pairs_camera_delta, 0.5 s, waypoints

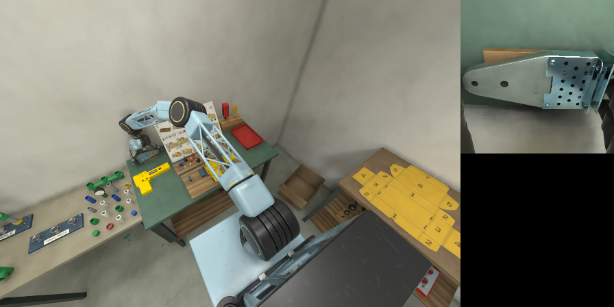R -582 6 1093, -7 64 77, -82 40 -41, 152, tips 0 -95 175, 30 90 178, 0 89 178, -30 89 178. Base. Camera 875, 0 -63 -77

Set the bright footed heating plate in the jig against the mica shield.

position x=+0 y=+0 z=+0 grip=-10 thumb thumb_x=+0 thumb_y=+40 thumb_z=+10 index index_x=+0 index_y=-22 index_z=+6 middle middle_x=+0 middle_y=-23 middle_z=+6 ring ring_x=+0 ring_y=-22 ring_z=+6 | base forward=+0 left=+0 turn_left=+0.0
